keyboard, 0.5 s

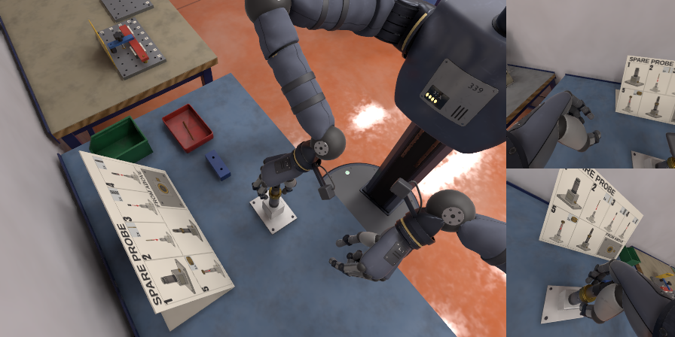R 48 763 341, 0 100 0, -99 0 -10, 37, tips 14 21 124, 24 73 125, 7 73 125, -10 40 64, -22 39 59. L 169 669 161, -55 79 27, 44 0 90, 13, tips 15 -27 124, 15 -67 126, 7 -43 74, -10 -40 66, -21 -39 60. Base. Camera 1723, -1 88 47, 100 1 0

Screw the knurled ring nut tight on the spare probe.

R> d1 q55 ring 0 0 1
